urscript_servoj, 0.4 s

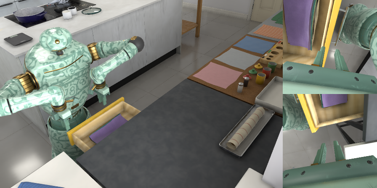R joints 133 52 -105 130 -108 102 -48, 438 -203 867, 0 -1 -100, 100 1 0, 22. L joints 128 28 -108 136 -106 85 -9, 361 90 809, -5 0 -100, -100 -2 5, 28. Torso joints 143. Base. Camera 1395 -562 1734, -58 55 -60, 72 69 -6
servoj([2.3173, 0.9118, -1.8279, 2.2634, -1.8894, 1.7831, -0.8292]) # right
rq_move(203) # right
servoj([2.2320, 0.4870, -1.8836, 2.3790, -1.8561, 1.4790, -0.1657]) # left
rq_move(189) # left
set_torso([0.143])
set_base([0.000, 0.000, 0.0000])

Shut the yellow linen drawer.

servoj([2.1331, 0.4035, -1.9425, 2.4183, -2.0073, 1.4290, 0.0105]) # left
set_base([0.000, 0.000, 0.0001])
